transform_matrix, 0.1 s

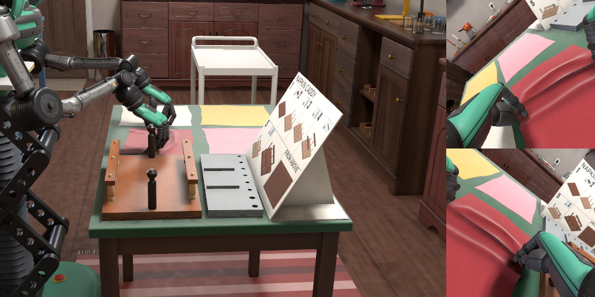R 401 45 785, -3 4 -100, 100 -9 -3, 0, tips 12 55 122, 22 48 125, 4 54 125, -12 47 122, -27 49 110. L 420 245 783, -3 -4 -100, -100 9 3, 0, tips 10 -57 118, 20 -42 122, 4 -68 125, -13 -54 122, -27 -56 109. Base. Camera 385 -1682 1406, 12 93 -34, 99 -12 3
right matrix: 0.088 0.996 -0.027 0.401 0.995 -0.087 0.044 0.045 0.041 -0.030 -0.999 0.785; gripper: 0.000; thumb: 0.012 0.055 0.122; index: 0.022 0.048 0.125; middle: 0.004 0.054 0.125; ring: -0.012 0.047 0.122; little: -0.027 0.049 0.110
left matrix: -0.089 -0.996 -0.030 0.420 -0.995 0.090 -0.038 0.245 0.040 0.027 -0.999 0.783; gripper: 0.000; thumb: 0.010 -0.057 0.118; index: 0.020 -0.042 0.122; middle: 0.004 -0.068 0.125; ring: -0.013 -0.054 0.122; little: -0.027 -0.056 0.109
base: 0.000 0.000 0.000

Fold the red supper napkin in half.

right matrix: 0.088 0.996 -0.026 0.401 0.995 -0.087 0.044 0.045 0.041 -0.030 -0.999 0.794; thumb: 0.020 0.085 0.104; index: 0.018 0.028 0.115; middle: 0.005 0.045 0.120
left matrix: -0.088 -0.996 -0.030 0.419 -0.995 0.090 -0.039 0.245 0.041 0.026 -0.999 0.793; thumb: 0.019 -0.078 0.105; index: 0.019 -0.029 0.115; middle: 0.004 -0.061 0.122
